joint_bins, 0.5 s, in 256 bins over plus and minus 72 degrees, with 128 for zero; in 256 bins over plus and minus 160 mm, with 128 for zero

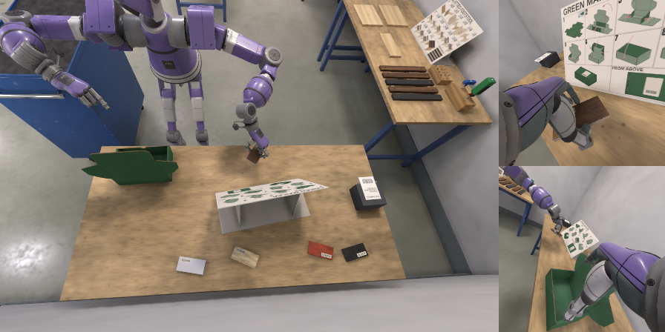R joints 84 93 -45 128 124 -54 -29, 380 -222 322, 13 22 -97, 48 84 25, 72, tips 15 -12 123, 15 105 123, 6 43 74, -10 40 66. L joints 48 74 -40 113 31 -70 102, 492 406 89, 22 -14 -97, -58 -82 -1, 31, tips 17 -15 111, 16 -78 111, 6 -45 62, -10 -42 56. Torso joints 443. Base. Camera 1019 259 1039, -44 10 -89, 8 99 8

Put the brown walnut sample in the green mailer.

128 128 128 128 128 128 128 190 128 128 128 128 128 128 128 128 128 128 128 128 135 108 123 142 119 110 119 43 128 128 128 128 128 128 128 128 128 128 128 128 128 128 128 128
